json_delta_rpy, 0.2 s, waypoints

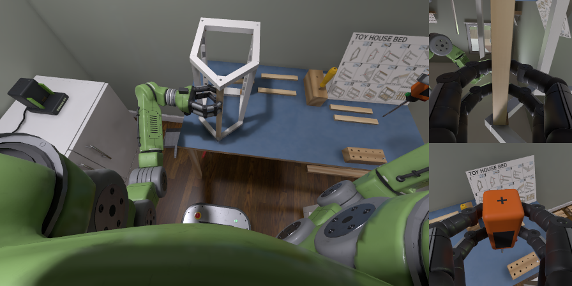R 501 -517 422, 82 -33 -47, -38 -93 0, 34, tips 19 -24 144, 18 27 146, -18 28 146, -18 -23 144. L 479 42 255, -1 -100 0, 100 -1 0, 14, tips 19 15 145, 18 -15 145, -18 -15 145, -18 15 145. Base. Camera 95 7 728, 43 6 -90, 13 -99 0

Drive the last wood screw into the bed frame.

{"right": {"position": {"x": -20.5, "y": -50.0, "z": -31.9}, "rotation": {"roll": -0.2, "pitch": -0.1, "yaw": -2.0}, "grip": 0.16, "thumb": {"thumb_x": -0.1, "thumb_y": 36.8, "thumb_z": -19.9}, "index": {"index_x": 0.0, "index_y": -53.8, "index_z": -35.5}, "middle": {"middle_x": 0.0, "middle_y": -54.0, "middle_z": -35.0}, "ring": {"ring_x": 0.0, "ring_y": 49.0, "ring_z": -32.5}}, "left": {"position": {"x": -0.2, "y": -0.6, "z": 0.4}, "rotation": {"roll": 0.0, "pitch": 0.2, "yaw": -0.2}, "grip": 0.00, "thumb": {"thumb_x": -0.2, "thumb_y": -34.2, "thumb_z": -21.1}, "index": {"index_x": -1.0, "index_y": 49.5, "index_z": -42.7}, "middle": {"middle_x": 0.0, "middle_y": 49.8, "middle_z": -43.9}, "ring": {"ring_x": -1.0, "ring_y": -47.5, "ring_z": -35.2}}, "base": {"forward": 0.1, "left": 0.2, "turn_left": 0.0}}
